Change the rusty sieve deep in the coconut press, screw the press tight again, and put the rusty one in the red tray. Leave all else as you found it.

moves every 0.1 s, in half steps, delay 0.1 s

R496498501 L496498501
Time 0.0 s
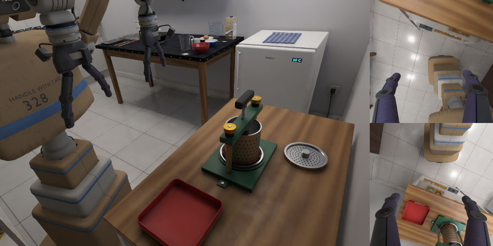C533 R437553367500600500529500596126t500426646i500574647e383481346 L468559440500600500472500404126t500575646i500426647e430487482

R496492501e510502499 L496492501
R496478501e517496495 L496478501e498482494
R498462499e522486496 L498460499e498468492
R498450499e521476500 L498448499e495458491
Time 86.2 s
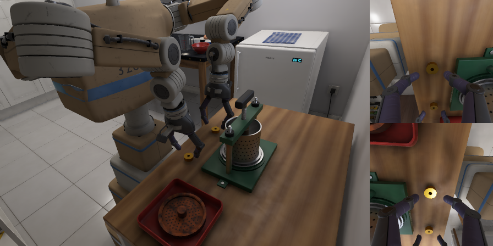C533 R491602377510598514420500560050t500466646i500533646e453510330 L516601410489598486580500440050t500534646i500467647e550509461

hold
R500510500t500504500i500495500 L498510501t500495500i500505500
R500522500 L500524500
R500524500t500504500 L502526499t500495500i500505500
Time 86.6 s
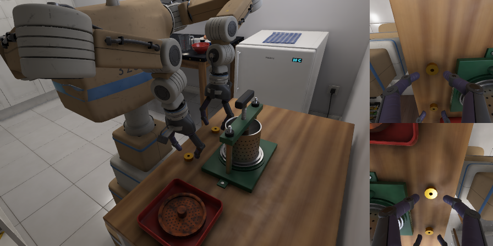C533 R492603377510598514420500560047t500468646i500531646e453510330 L516603410489598486580500440046t500531646i500469647e550510461

R500518500t500504500i500495500 L501518502t500495500i500505500
R500508500t500504500i500495500 L499508502t500495500i500505500
Rt500504500 L499502502t500495500i500505500
Rt500504500i500495500 Lt500495500i500505500
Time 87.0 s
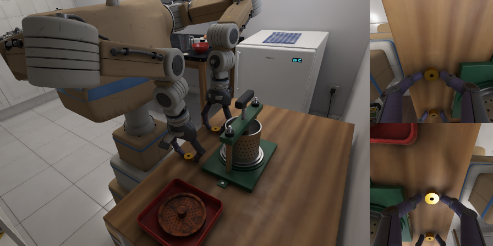C533 R492607377510598514420500560036t500473646i500526646e454513330 L517607410489598486580500440034t500525646i500475647e550513461

Rt500504500i500495500 Lt500495500i500505500
Rt500504500 Lt500495500i500505500
Rt500504500i500495500 Lt500501500i500502500
Rt500504500i500500501 Lt500495498i500509497
Rt500503499i500495498 Lt500488496i500518493
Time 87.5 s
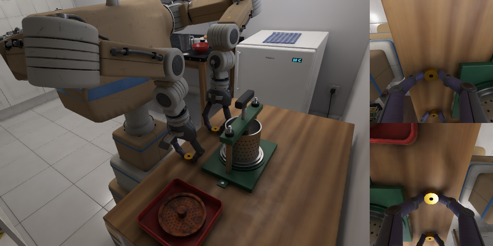C533 R492607377510598514420500560027t500478646i500521647e454513330 L517607410489598486580500440027t500521646i500478647e550513461

Rt500508497i500485494 Lt500483493i500524489
Rt500514495i500476490 Li500523491
Rt500515494 Lt500483494i500523491
R499494502t500516494i500477491 L498494501t500484494
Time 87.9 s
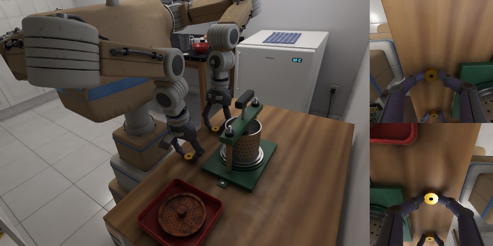C533 R492607377510598514420500560024t500479646i500519646e454513330 L517607410489598486580500440023t500520645i500480646e550513461

R499476502 L498476501e496478501
R498454501 L499454502
R496426501 L498426501
R499406502 L498404501
